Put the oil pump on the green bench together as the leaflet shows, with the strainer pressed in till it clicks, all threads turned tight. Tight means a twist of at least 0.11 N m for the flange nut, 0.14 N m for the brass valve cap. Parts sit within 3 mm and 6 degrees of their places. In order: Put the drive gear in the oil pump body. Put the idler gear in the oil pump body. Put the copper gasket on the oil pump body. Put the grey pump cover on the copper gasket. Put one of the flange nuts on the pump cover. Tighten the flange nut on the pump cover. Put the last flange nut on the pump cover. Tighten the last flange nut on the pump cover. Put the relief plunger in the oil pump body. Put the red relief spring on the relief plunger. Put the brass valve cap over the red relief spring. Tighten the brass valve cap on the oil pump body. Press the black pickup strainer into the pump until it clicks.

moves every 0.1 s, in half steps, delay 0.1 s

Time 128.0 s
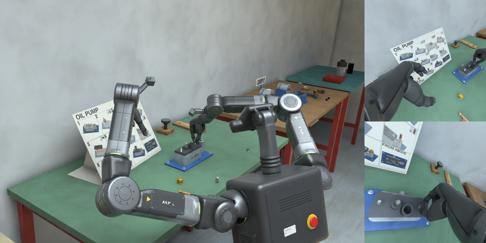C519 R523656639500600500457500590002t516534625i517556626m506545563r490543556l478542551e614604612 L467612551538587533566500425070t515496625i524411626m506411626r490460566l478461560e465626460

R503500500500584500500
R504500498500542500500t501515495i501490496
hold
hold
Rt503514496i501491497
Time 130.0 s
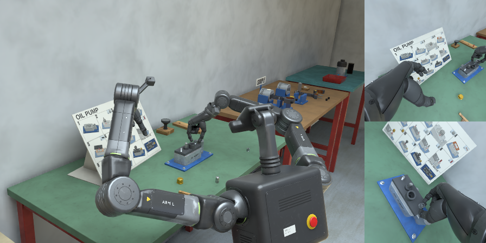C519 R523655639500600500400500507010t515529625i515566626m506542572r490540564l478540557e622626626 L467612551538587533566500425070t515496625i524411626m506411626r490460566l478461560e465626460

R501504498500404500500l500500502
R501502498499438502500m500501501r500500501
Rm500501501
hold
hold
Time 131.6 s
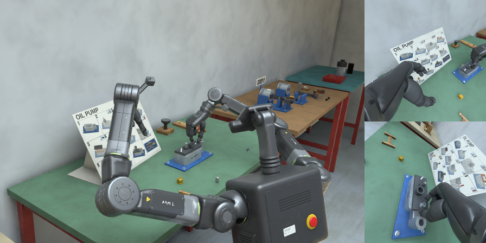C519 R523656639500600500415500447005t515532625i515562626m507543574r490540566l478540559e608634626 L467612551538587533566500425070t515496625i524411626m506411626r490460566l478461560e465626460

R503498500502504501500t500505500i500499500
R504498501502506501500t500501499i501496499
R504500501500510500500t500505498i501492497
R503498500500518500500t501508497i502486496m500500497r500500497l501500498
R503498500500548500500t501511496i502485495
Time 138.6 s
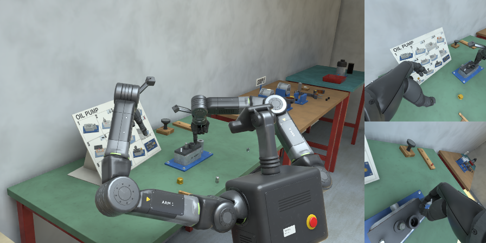C519 R523656638500600500514500599002t514534625i516557625m506545563r490543556l478542551e600605607 L467612551538587533566500425070t515496625i524411626m506411626r490460566l478461560e465626461

R503498500500498500500t501504499i501497499
R503498500500494500500t500499500i500501500
R503496500500490500500t500498500
R503496500500480500500t500498500i499502500
R503494500499450502500t500498500i499502500
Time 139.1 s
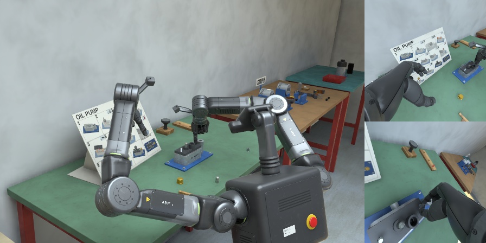C519 R523656638501600500508500600005t514532625i516559626m506545563r490543556l478542551e601605607 L466612551538587533566500425070t515496625i524411626m506411626r490460566l478461560e465626460

R503492500499420502500t500495500i499505500m500500502r500499501l500499501e569510537
R504494501499404502500t501497500m500501504r500499502e577522543
R503496500500400500500i500504500m500499505r500498506l501498505
R501500498500400500500i500502500m500498507r500499504l501499503
R500496500499400502500l501499503e546558543
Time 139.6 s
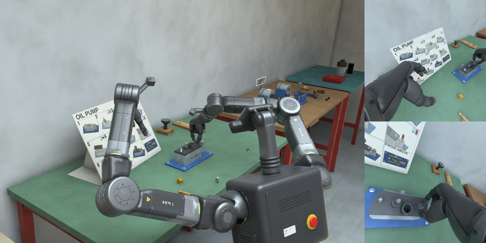C519 R523656639502600500439501579011t515528625i515564626m506545567r490541560l478540554e616610616 L467612551538587533566500425070t515496625i524411626m506411626r490460566l478461560e465626460

R501496498499400502500m500499504r500498503l501498503
R503496500499400502500m500500502r500498503
R503500500499402502500m500500502r500499503e487560525
R502502501499402502500m500500502r500500502l500500501
R501502498500400503500l500501501
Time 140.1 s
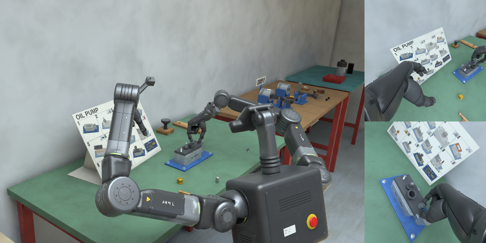C519 R523655639501600500400501503010t515528625i515565626m507543573r490539564l479538558e622625625 L467612551538587533566500425070t515496625i524411626m506411626r490460566l478461560e465626460

R501506498499406502500r500501502
R501502498499438502500l500501501
hold
R506498499
hold
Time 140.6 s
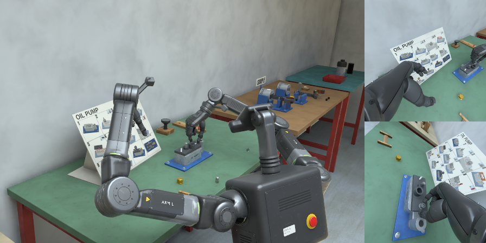C519 R523656638500600500413500451010t515528625i515565626m507543574r490540566l479539559e610633626 L466612551538587533566500425070t515496625i524411626m506411626r490460566l478461560e465626460

Rt500504500i500497500
R503498500501502498500t500507500i500494500
hold
R504496498502504501500t500506500i501494500
Rt500506499i500499499
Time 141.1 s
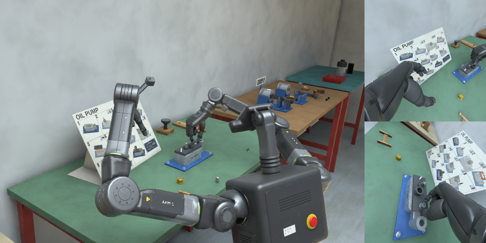C519 R523656638501600500412501452002t515534625i515561626m507543574r490540566l479539559e610633626 L466612551538587533566500425070t515496625i524411626m506411626r490460566l478461560e465626460

R504498501500504500500t500503499i500496499
R503498500500504500500t501507497i501491497m500500499r500500499l500500499
R503498500500508500500t501510496i502486495m500500497r500500497l501500497e508492499
R503498500500518500500t501512496i502485495
R504496501500550500500i502487496m500500497r500500497
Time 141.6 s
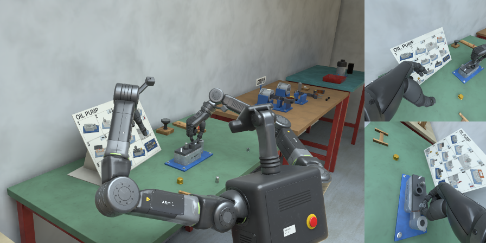C519 R523656638501600501410501457000t515536624i516559625m507544572r490540564l479539557e612632626 L466612551538587533566500425070t515496625i524411626m506411626r490460566l478461560e465626460

R506496499500580500500m500500497r500500497l501501497
R506496499502594501500t502512496m500500497e553456494
R504498501502598501500m500500497r500500497
R503498500500600500500m500500497r500501497l500500498e515434472
R503498500500600500500
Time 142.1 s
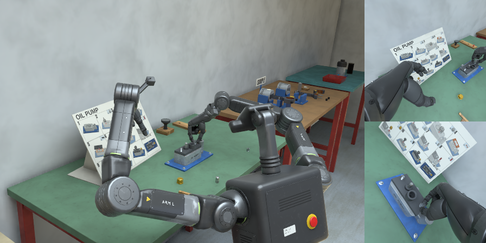C519 R523656638501600500404501528000t515537624i516560626m507544568r490540560l479540554e623624625 L467612551538587533566500425070t515496625i524411626m506411626r490460566l478461560e465626460

R503498500500600500500m500500497r500501497l500500498
R504498501502598501500e455446460
R504498501502600501500m500500497r500501498l500501499
R504498501500600500500e423462453
R503498500500598500500e415486461
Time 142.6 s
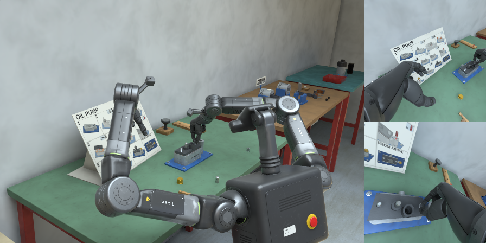C519 R523657638501600500462501593001t516536624i516559626m507544564r490541557l479540551e615608615 L466612551538587533566500425070t515496625i524411626m506411626r490460566l478461560e465626460

R503498500500592500500m500501499r499501499l500501499
R503498500500560500500
hold
hold
hold
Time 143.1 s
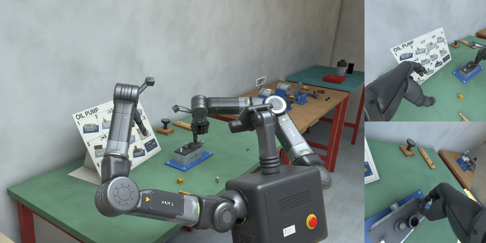C519 R523656638500600499514501599001t515535624i516558625m507545563r490542556l478542551e600607608 L466612551538587533566500425070t515496625i524411626m506411626r490460566l478461560e465626460

Rt501510497i501492497
R504498501500496500500t500503499i500497499
R504496501500490500500t500499500i500501500
R504494501500478500500t500499500
R503494500500448500500t500499500i500502500
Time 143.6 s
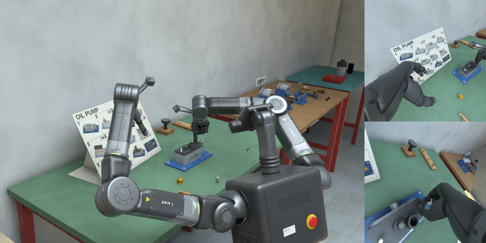C519 R524656638501600499509501600004t515533625i516559625m507545563r490542556l478542551e601607609 L466612551538587533566500425070t515496625i524411626m506411626r490460566l478461560e465626460

R503492500500420500500t500498500i500503500
R503494500500404500500t500496500i499506500m500500502r500499502l500499501
R503496500499400502500i499505500r501497503l501497503e569538544
R501498498499400502500m500499507r500498506l500499504
R501498498499400502500m499499504l500499503
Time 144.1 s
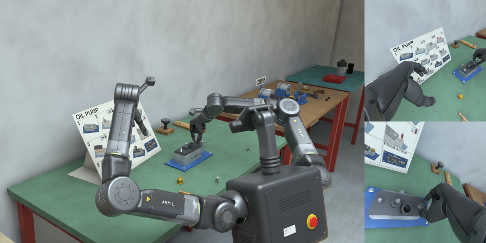C519 R524656639502600500440501580011t515529625i515564625m507545565r490540558l478540552e616612617 L467612551538587533566500425070t515496625i524411626m506411626r490460566l478461560e465626460

R501498498500400503500m499499507r500500503l500500505e530556534
R501498498500400503500m499500505r500500502
R501498498499400502500m500500505r500500502l501500504
R503502500497402500500r500500502
R502502501499402502500r500500502
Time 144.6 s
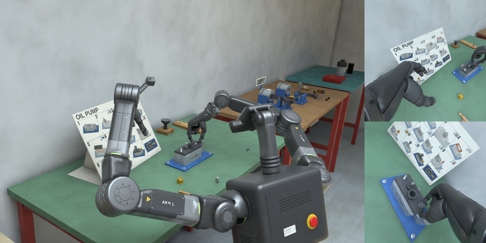C519 R523656638501600500400501503011t515528625i515565626m506543573r490540563l478539559e622626626 L467612551538587533566500425070t515496625i524411626m506411626r490460566l478461560e465626460

R501502498500406503500t500501500r500500502e431532497
R502502497500440503500
R502498497500476500500
R504498501
hold
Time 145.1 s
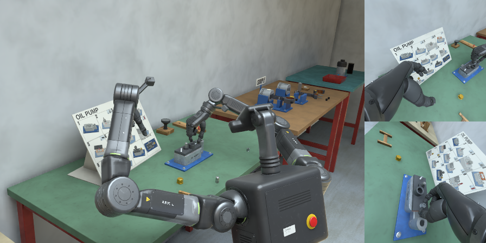C519 R523656638500600500413500451010t515529625i515565626m506543574r490540566l479539559e611633626 L466612551538587533566500425070t515496625i524411626m506411626r490460566l478461560e465626460

hold
R501500498502502501500t500504500i500497500
Rt500506500i501495500
R503498500500504500500t500506500i501494500
Rt500506500i501494500
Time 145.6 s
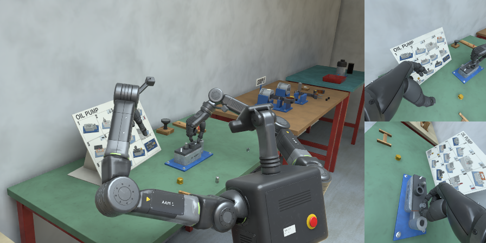C519 R523657638500600501412500452004t515533625i516562626m506543574r490540566l479539559e611633626 L467612551538587533566500425070t515496625i524411626m506411626r490460566l478461560e465626460

R503496500500504500500t500506500i500498500
R503498500500504500500t500503499i500497499
R503498500500508500500t500507497i501492497m500500499r500501499l500500499
R503498500499518502500t501511495i502487495m500500497r500500497l500500497
R503498500500548500500t501513495l501500497
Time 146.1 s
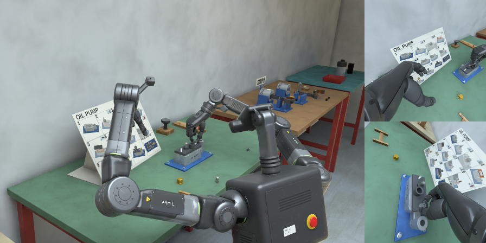C519 R523657638501600500410501457001t515536625i516559625m506544574r490540565l479539559e611633626 L467612551538587533566500425070t515496625i524411626m506411626r490460566l478461560e465626460

R503496500502580501500i502488496m500500497r500500497e555472502
R506496499502596501500m500500497r500500497l501501498
R504496498502598501500m500500497l500500498e537442482
R503496500500598500500t502512496m500500497r500500497l500500498
R503496500499598502500m500500497l500500498
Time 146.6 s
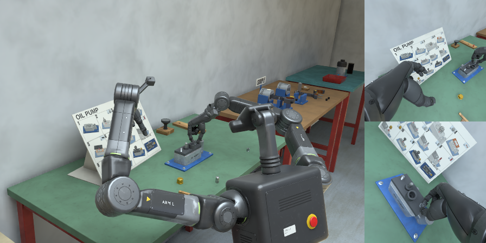C519 R523657638501600501404501528000t514536624i516559625m506544569r490540561l479540555e623625625 L467612551538587533566500425070t515496625i524411626m506411626r490460566l478461560e465626460

R503498500499600502500m500500497r500501497l500501498e471440465
R503498500500600500500
R503498500500600500500m500500497l500501498
R503496500500600500500e424464455
R503498500500600500500m500501498r500501499
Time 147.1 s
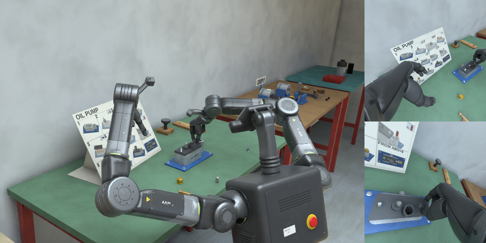C519 R523657638500600499462501592001t515536624i516559625m507544565r490541557l478541552e615611617 L466612551538587533566500425070t515496625i524411626m506411626r490460566l478461560e465626460

R503498500501594498500
R503496500501560498500
Rt503513496i501490497r499501499l500501499
hold
hold
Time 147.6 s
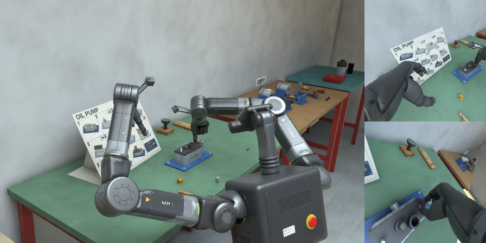C519 R523657638501600500514500599001t515535624i516558625m507545563r490542556l478542551e599608609 L466612551538587533566500425070t515496625i524411626m506411626r490460566l478461560e465626461

Rt502510497i501492497r500501500
R502498501499496502500t500504499i500497499r501500500
R503496500500490503500t499500500i500501500e507494500
R503494500502478501500t500499500r500499500
R503492500500448500500t500499500i500502500
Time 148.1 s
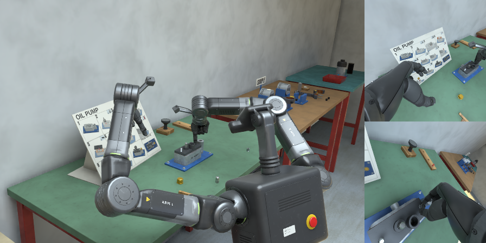C519 R523656638500600500509500600003t515533625i516559625m507545563r491542556l478542550e600607609 L467612551538587533566500425070t515496625i524411626m506411626r490460566l478461560e465626460

R503494500498418499500t500498500i500503500
R504496501500404500500t500495500i500505500m500500502r500500502l500499501e577524543
R503498500499400502500t500495499i499504500m500501504r500499504l500498504
R501496498499398502500t500497499m500498507r500501505l501497504
R501498498499398502500m500500505r500499506l501499505e545556540
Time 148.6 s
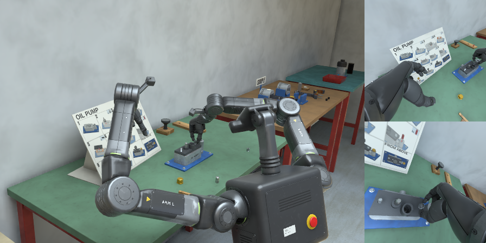C519 R523656638501600500439501579011t515528624i516564625m507545566r490541559l478540553e616611617 L467612551538587533566500425070t515496625i524411626m506411626r490460566l478461560e465626460

R503498500499400502500t500501500m500499506
R501498498499398502500m500499504r500498503l500500502
R503498500499398502500m500499503r500500502l500500502
R503502500499398502500m499500502r500500502e462552515
R501504498502398501500l500500502
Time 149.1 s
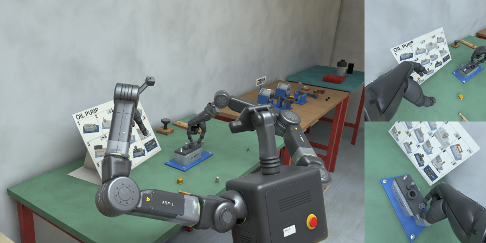C519 R523656638501600500400501500010t515529624i515565625m507543573r490540565l478539558e621627626 L467612551538587533566500425070t515496625i524411626m506411626r490460566l478461560e465627460

R501502498500406503500
R501502498499440502500
R503500500500476500500
Rl501500501
hold
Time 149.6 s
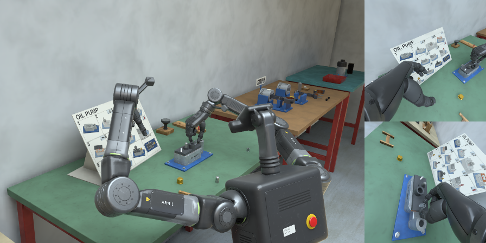C519 R523657638500600500414500449010t515529624i515565625m506543574r490540566l478539559e609634626 L466612551538587533566500425070t515496625i524411626m506411626r490460566l478461560e465626460

hold
hold
Rt500504500i500495500
R502496501
Rt500504500i500495500
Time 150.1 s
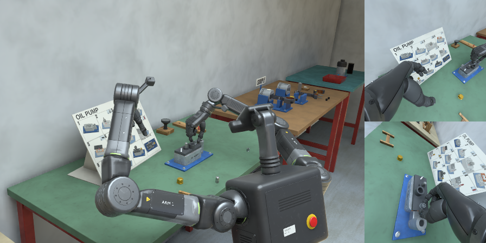C519 R523657638500600500414500449007t515531624i515563626m506543574r490540566l479539560e609634626 L466612551538587533566500425070t515496625i524411626m506411626r490460566l478461560e465626460

R503496500499502502500t500504500i501494500
R503498500499504502500t500504500i501494500
R504498501500506500500t500504500i500499499
R503498500500508500500t501502499i501495498
R503498500500518500500t501507497i502490496m501500498r500500498l500500498
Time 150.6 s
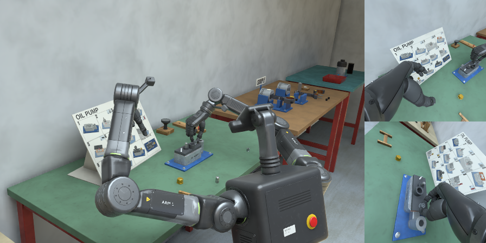C519 R523656639500600500413500452002t515535625i516560626m506544574r490540566l479539560e610634626 L466612551538587533566500425070t515496625i524411626m506411626r490460566l478461560e465626460

R503498500500548500500t501511496i502485495m501500497r500500497e544486504
R506498499500580500500m500500497l501500497
R506498499500598500500i501488496m500500497r500500497
R506498499500600500500m500500497r500500497l501500498e540446485
R504498498502600501500i502487496m500500497l500500498
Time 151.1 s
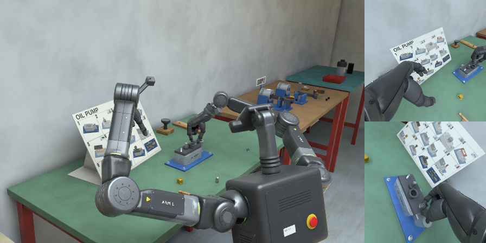C519 R523657639501600500400501508001t514535624i516558625m506544571r490540562l479539557e620628626 L467612551538587533566500425070t515496625i524411626m506411626r490460566l478461560e465626460

R504498498502602501500m500500497r500500497l500500498
R503500500500602500500e471440465
R503498500500602500500t503510497m500500497r500501497l500500498
R503498500501600498500e435448454
R503498500501600498500m500500497l500501498
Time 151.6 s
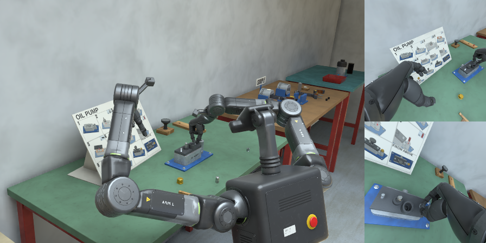C519 R523657639500600499444500583001t514534624i516557626m506544566r491540558l479540554e619613619 L466613551538587533566499425070t515496625i524411626m506411626r490460566l478461560e465627460

R504498498501602498500i502489496m500500497r499501498
R504498498501594498500e411488456
R501498498501562498500
R501498498501526498500t504512496m500501499r500502499l500501499
R503498500500506500500
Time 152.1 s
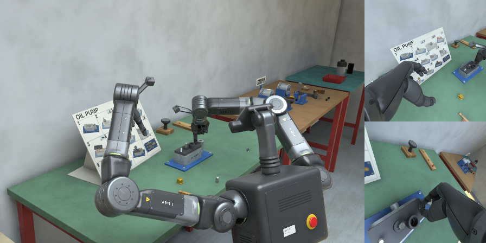C519 R523657639500600500513500599001t513534624i516557625m507544563r490541556l479541552e601606608 L466612551538587533566500425070t515496625i524411626m506411626r490460566l478461560e465626460

hold
Rt503509497i501492497
R501498498500498500500t501503499i500497499
R501498498500494500500t500499500i500501500r500499500
R503496500500490500500t500499500i500501500
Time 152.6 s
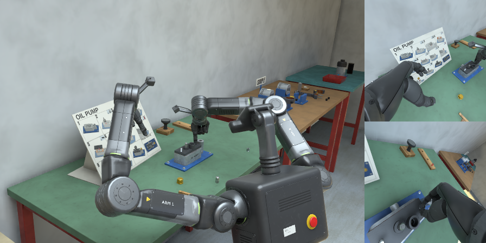C519 R523657639500600500513500599003t514533624i516557625m507545563r490543556l478541551e600607608 L467612551538587533566500425070t515496625i524411626m506411626r490460566l478461560e465626460

R503494500500478500500t500498500i500502500
R503492500500448500500t500498500i500502500
R503492500500418500500t500496500i499506500m500500502r500500502l500499501e569510534
R506496499500404500500t501497500m500498504r500499504e579522541
R503496500499400502500t501499500m500499508r500498507l501498505
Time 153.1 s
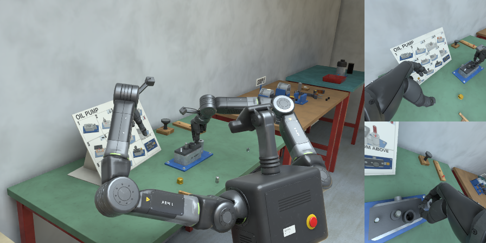C519 R523656639501600500469500595009t513529624i516562626m507545564r490542557l478541552e609607613 L467612551538587533566500425070t515496625i524411626m506411626r490460566l478461560e465626460

R503498500499400502500m500499504r500499506l501499504e559550545
R502498501499400502500m500500502
R501498498499398502500m500500502r500500502l500500502
R503500500499398502500r500500502
R502500501499398502500l500500502e481560523
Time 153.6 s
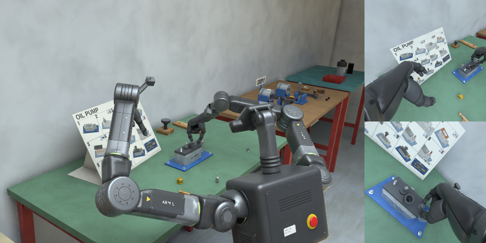C519 R523656638501600500406501534010t514529624i515565626m507543570r490540564l479539557e623620623 L467612551538587533566500425070t515496625i524411626m506411626r490460566l478461560e465626460

R502502501499400502500m499500502r500500502l500500502
R501502498500398500500m499500502
R501502498502404501500m500500502
R502502497500438503500m500500502l501500501
R504500498499476502500
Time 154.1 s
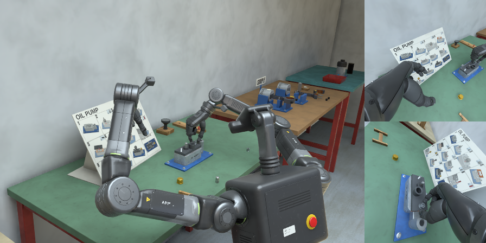C519 R522656639500600500413500450010t514529624i515565626m506543573r490540566l478539559e611633626 L466612551538587533566500425070t515496625i524411626m506411626r490460566l478461560e465627460

hold
hold
hold
hold
R501500498501502498500t501504501i501494500
R503500500501504498500
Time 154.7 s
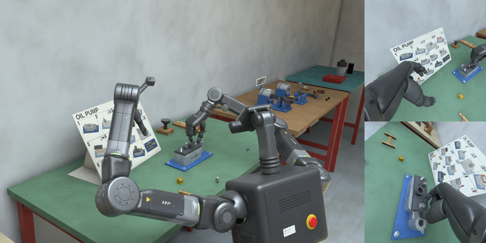C519 R523657639500600500416499447010t514529624i515565626m506543574r490540566l479539559e608634626 L467612551538587533566500425070t515496625i524411626m506411626r490460566l478461560e465627460

Rt501504500i501494500
R503498500500504500500t500506500i500494500e502490497
R503498500500504500500t500506500i500499500e502490497
R506496499500506500500t500501500i500497499e502500501
R504500501500508500500t500505498i501492497r500500499e506504502
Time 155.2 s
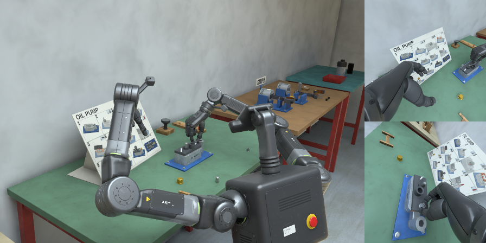C519 R523657638501600500414501449002t515534625i516559627m506543574r490540566l479539559e609632625 L467612551538587533566500425070t515496625i524411626m506411626r490460566l478461560e465626460

R503498500500518500500t501508496i502486495m500500497r500500497l500500498
R503496500502548501500t502512496i503484495
R504496501502580501500m500500497r500500497l500500497
R506496499500598500500i502487495m500500497r500500497e560460496
R506496499500602500500m500500497l501500498
